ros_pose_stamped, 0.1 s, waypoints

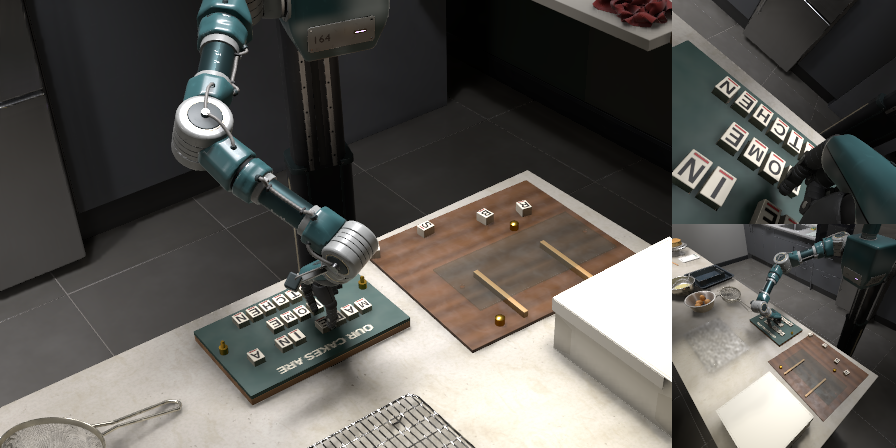R 491 -162 53, 0 4 -100, -96 -27 -1, 24, tips 15 19 124, 15 74 125, 6 43 71, -10 41 61, -22 40 56. Base. Camera 1938 -491 1268, -80 20 -57, 29 95 -7
pose: {position: {x: 0.4910, y: -0.1615, z: 0.0525}, orientation: {x: -0.797, y: 0.604, z: 0.013, w: 0.018}}
gripper: {position: 0.0245}
thumb: {thumb_x: 0.0154, thumb_y: 0.0191, thumb_z: 0.1243}
index: {index_x: 0.0153, index_y: 0.0742, index_z: 0.1254}
middle: {middle_x: 0.0064, middle_y: 0.0429, middle_z: 0.0711}
ring: {ring_x: -0.0101, ring_y: 0.0405, ring_z: 0.0612}
little: {little_x: -0.0217, little_y: 0.0397, little_z: 0.0564}
base: {forward: 0.0000, left: 0.0000, turn_left: 0.000}

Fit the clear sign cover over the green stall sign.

pose: {position: {x: 0.4956, y: -0.1427, z: 0.0820}, orientation: {x: -0.745, y: 0.666, z: 0.012, w: 0.019}}
gripper: {position: 0.0250}
thumb: {thumb_x: 0.0154, thumb_y: 0.0192, thumb_z: 0.1243}
index: {index_x: 0.0153, index_y: 0.0739, index_z: 0.1253}
middle: {middle_x: 0.0064, middle_y: 0.0433, middle_z: 0.0730}
ring: {ring_x: -0.0101, ring_y: 0.0405, ring_z: 0.0647}
little: {little_x: -0.0211, little_y: 0.0397, little_z: 0.0584}
base: {forward: 0.0000, left: 0.0003, turn_left: 0.000}
